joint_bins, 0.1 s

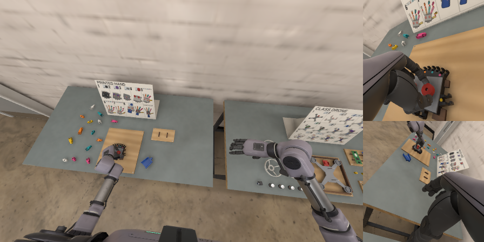R joints -12 55 129 82 -76 -48, 340 -300 299, 0 1 -100, 18 98 1, 96, tips 15 -12 123, 26 105 124, 5 106 125, -16 106 122, -40 102 103. L joints -26 23 88 -14 -39 63, 297 480 51, -1 1 -100, -78 -63 0, 9, tips 15 -30 124, 22 -63 125, 5 -44 64, -12 -42 56, -27 -39 51. Torso joints 705. Base. Camera 218 7 944, 39 4 -92, 11 -99 0

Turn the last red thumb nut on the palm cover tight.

128 128 128 128 128 128 255 128 128 128 128 128 128 128 128 128 128 128 128 128 128 128 126 135 130 161 139 82 0 128 128 128 128 129 128 128 128 128 128 127 128 128 128 128 128 128 128 128
